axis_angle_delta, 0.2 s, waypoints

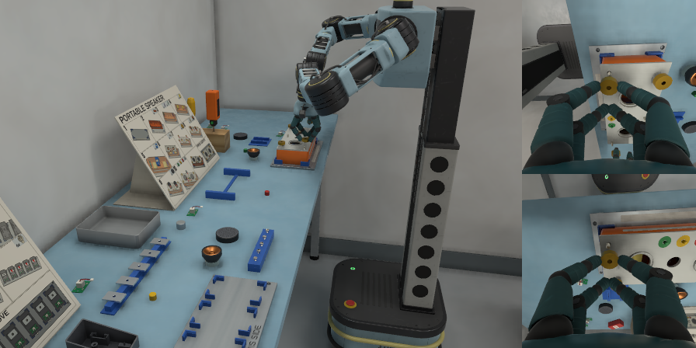R 361 -115 106, 13 -1 -99, 5 100 -1, 19, tips 19 -17 131, 19 19 131, -19 6 131, -19 -6 131. L 332 95 106, 0 -14 -99, 100 -5 0, 20, tips 19 18 131, 19 -18 131, -19 -6 130, -19 6 130. Base. Camera 149 1610 597, 20 -90 -39, -98 -22 -1

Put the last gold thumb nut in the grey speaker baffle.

right position: -0.9 -0.1 -0.6; gripper: 0.5; thumb: 0.0 0.6 -0.2; index: 0.0 -0.9 -0.3; middle: 0.0 -0.9 -0.5; ring: 0.0 0.9 -0.5
left position: 0.1 0.5 -0.6; gripper: 0.5; thumb: 0.0 -0.6 -0.2; index: 0.0 1.0 -0.3; middle: 0.0 0.7 -0.3; ring: 0.0 -0.7 -0.3
base: 0.0 0.0 0.0
